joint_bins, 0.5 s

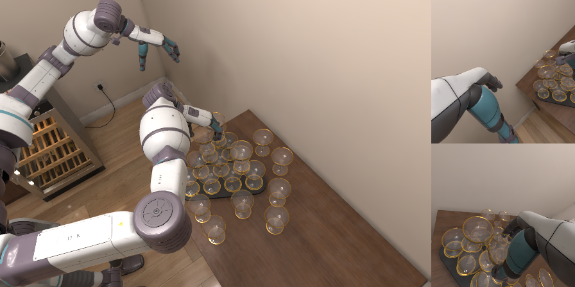R joints 112 10 -95 97 -124 98 -70, 704 155 244, 1 0 -100, 92 -40 1, 78, tips 22 9 153, 30 107 155, 6 106 154. L joints 62 71 -13 118 69 -91 31, 620 445 405, 0 0 -100, -100 0 0, 119, tips 21 13 152, 30 -130 154, 6 -130 154. Torso joints 496. Camera 645 -530 1123, 8 58 -81, 95 -29 -11

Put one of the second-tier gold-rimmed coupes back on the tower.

124 126 124 126 125 127 131 134 128 128 128 128 128 128 128 128 128 128 128 128 128 128 128 128 255 128 128 128 128 128 128 128 128 128 128
